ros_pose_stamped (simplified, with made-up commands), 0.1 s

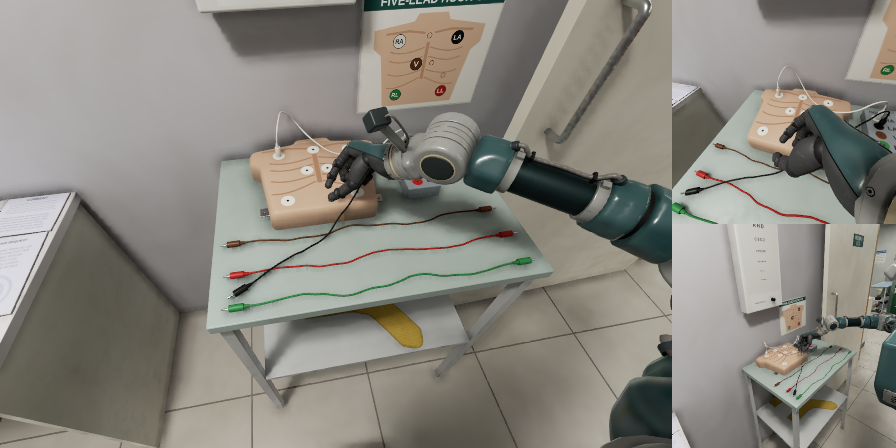R 540 -81 130, -3 64 -77, 100 3 -1, 8, tips 15 30 124, 15 63 125, 6 43 74, -10 40 66, -22 39 59. Base. Head -10 50. Camera 129 -17 528, 63 -11 -77, -17 -99 0
pose: {position: {x: 0.5400, y: -0.0813, z: 0.1305}, orientation: {x: -0.659, y: -0.673, z: -0.232, w: 0.246}}
gripper: {position: 0.0078}
thumb: {thumb_x: 0.0153, thumb_y: 0.0304, thumb_z: 0.1240}
index: {index_x: 0.0152, index_y: 0.0631, index_z: 0.1251}
middle: {middle_x: 0.0062, middle_y: 0.0434, middle_z: 0.0739}
ring: {ring_x: -0.0096, ring_y: 0.0404, ring_z: 0.0661}
little: {little_x: -0.0216, little_y: 0.0392, little_z: 0.0594}
base: {forward: 0.0000, left: 0.0000, turn_left: 0.000}
head: {pan: -0.173, tilt: 0.872}

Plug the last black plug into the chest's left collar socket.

pose: {position: {x: 0.5070, y: -0.0271, z: 0.1174}, orientation: {x: -0.599, y: -0.726, z: -0.213, w: 0.261}}
gripper: {position: 0.0075}
thumb: {thumb_x: 0.0151, thumb_y: 0.0302, thumb_z: 0.1241}
index: {index_x: 0.0146, index_y: 0.0628, index_z: 0.1250}
middle: {middle_x: 0.0062, middle_y: 0.0435, middle_z: 0.0741}
ring: {ring_x: -0.0097, ring_y: 0.0405, ring_z: 0.0656}
little: {little_x: -0.0211, little_y: 0.0391, little_z: 0.0593}
